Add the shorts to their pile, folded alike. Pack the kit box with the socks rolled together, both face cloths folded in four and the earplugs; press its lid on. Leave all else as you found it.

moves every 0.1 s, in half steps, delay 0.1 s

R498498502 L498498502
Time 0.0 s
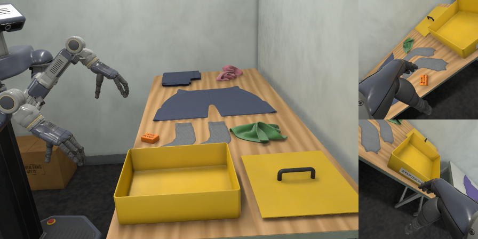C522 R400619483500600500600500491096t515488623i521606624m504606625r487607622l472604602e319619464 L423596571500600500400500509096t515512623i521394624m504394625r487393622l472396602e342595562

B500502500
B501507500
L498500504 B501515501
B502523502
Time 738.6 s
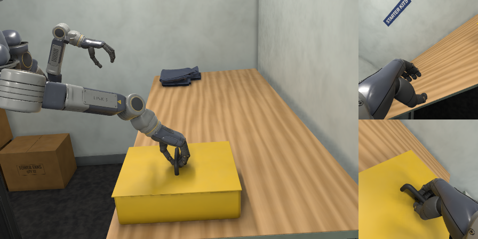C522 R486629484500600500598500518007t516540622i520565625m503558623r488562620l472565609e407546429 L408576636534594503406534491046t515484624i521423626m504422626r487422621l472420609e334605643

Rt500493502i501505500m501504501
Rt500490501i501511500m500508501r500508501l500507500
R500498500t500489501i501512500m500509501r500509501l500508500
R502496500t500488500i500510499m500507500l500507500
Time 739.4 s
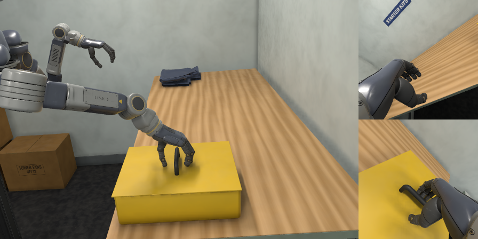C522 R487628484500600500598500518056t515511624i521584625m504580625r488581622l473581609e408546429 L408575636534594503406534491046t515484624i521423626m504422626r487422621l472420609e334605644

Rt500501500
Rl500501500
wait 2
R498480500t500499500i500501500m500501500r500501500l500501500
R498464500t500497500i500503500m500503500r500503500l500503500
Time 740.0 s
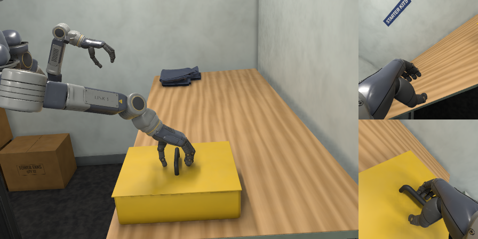C522 R487628484500600500598500518055t515512624i521582626m504582625r488583622l473584609e408546429 L408575636534594503406534491046t515484624i521423626m504422626r487422621l472420609e334605644

R498456500e494474500
R498456500t500496500i500503500m500504500r500503500l500503500e494470502
R498454500
R498454500t500497500i500503500m500503500r500503500l500502499e490490495
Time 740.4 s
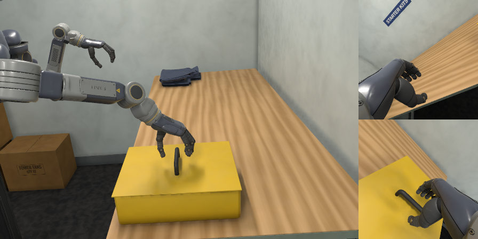C522 R487618484500600500598500518063t515508624i521585626m504586625r488586622l472589609e406541429 L408576636534594503406534491046t515484624i521423626m504422626r487422621l472420609e334605643

R494452498502500496500e483506487
R488452499502498492500t500497500i500504500m500503500r500504500l500503499e477514481
R480450499501498490500t500497500
R474450502501498490500t500496500i500504500m500504500r500504500l499506498
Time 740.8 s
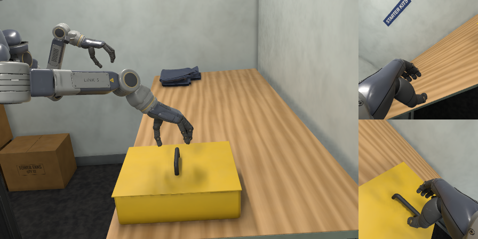C522 R486608484504600501598496519069t515505624i521589626m504589625r488590622l473589609e402540426 L408575636534594503406534491046t515484624i521423626m504422626r487422621l472420609e334605643

R466452502501498490500e463502480
R462452502503498488500t500496500i500503500m500504500r500504500l500504499e459510478
R460456502503498488500e457500480
R458460500501498490500t500497500i500503500m500503500r500503500l500503499
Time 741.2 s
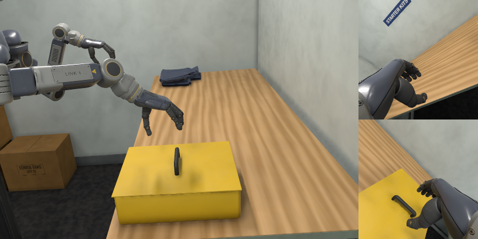C522 R479597484513599502597487520077t515501625i521593626m504593625r488594622l472594607e393540422 L408575636534594503406534491046t515484624i521423626m504422626r487422621l472420609e334605643

R458466502501498490500
R458470504503498490500t500498500i500502500m500502500r500502500l500503499
R456474505503496490500e457514484
R456474505503496490500t500498500i499502500m500502500r500502500l500502499e459528484
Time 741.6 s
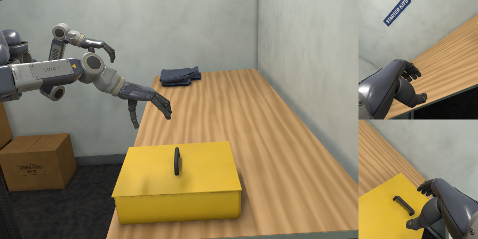C522 R470590485521598504595479521083t515498624i522596626m504596625r488596622l472597606e383538418 L408575636534594503406534491046t515484624i521423626m504422626r487422621l472420609e334605643

R454478505502496492500e459524486
R452480505502498492500t500498500i500502500m500502500r500502500e455512489
R452482505504498492500l500502499e453508493
R454486505504496492500t500498500i500501500m500502500r500502500l500503499e454506497
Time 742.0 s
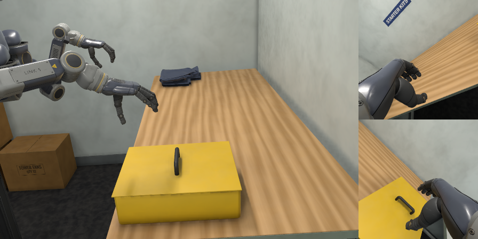C522 R461585486528596507593471523087t514495624i521598626m504598625r488599622l472597606e373543415 L408575636534594503406534491046t515484624i521423626m504422626r487422621l472420609e334605643

R456488505502496492500
R458490504502498494500
R474494504
R490500501500500498500
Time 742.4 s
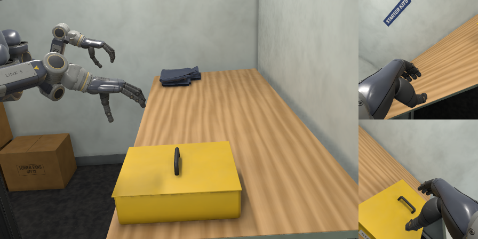C522 R452583487533594509591466524090t514494624i521599626m504599625r488600622l472600605e363545414 L407575636534594503406534491046t515484624i521423626m504422626r487422621l472420609e334605643

R498500500
hold
hold
hold
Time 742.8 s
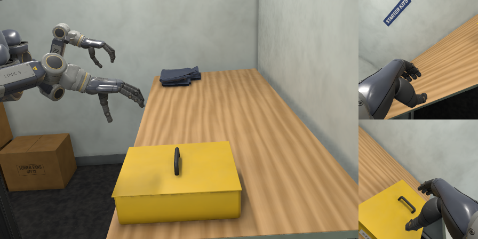C522 R452583487533594508591466524090t514494624i521599626m504599625r488600622l472600605e362545414 L408575636534594503406534491046t515484624i521423626m504422626r487422621l472420609e334605643

hold
hold
hold
hold
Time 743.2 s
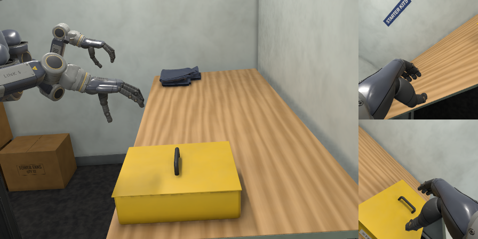C522 R452583487533594508591466524090t514494624i521599626m504599625r488600622l472600605e362545414 L408575636534594503406534491046t515484624i521423626m504422626r487422621l472420609e334605643

hold
hold
hold
hold
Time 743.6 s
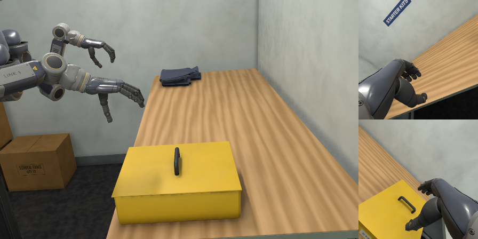C522 R452583487533594508591466524090t514494624i521599626m504599625r488600622l472600605e362545414 L408575636534594503406534491046t515484624i521423626m504422626r487422621l472420609e334605643

done
